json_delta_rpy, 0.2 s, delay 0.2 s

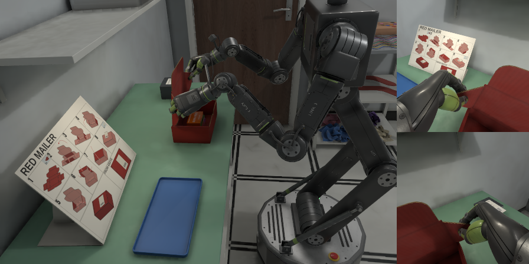R 569 -144 997, 53 53 -66, 75 -66 6, 0, tips 13 40 123, 22 50 126, 7 54 126, -10 43 56, -22 42 51. L 567 146 993, 52 -52 -67, -74 -67 -6, 0, tips 13 -41 124, 22 -52 125, 6 -53 125, -10 -43 56, -22 -42 51. Base. Camera 308 1133 1517, 16 -83 -53, -99 -13 -8

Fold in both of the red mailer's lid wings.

{"right": {"position": {"x": -7.3, "y": 6.4, "z": -3.1}, "rotation": {"roll": 1.0, "pitch": -1.4, "yaw": -7.8}}, "left": {"position": {"x": -7.4, "y": -7.1, "z": -2.1}, "rotation": {"roll": -0.8, "pitch": -1.4, "yaw": 8.1}}}
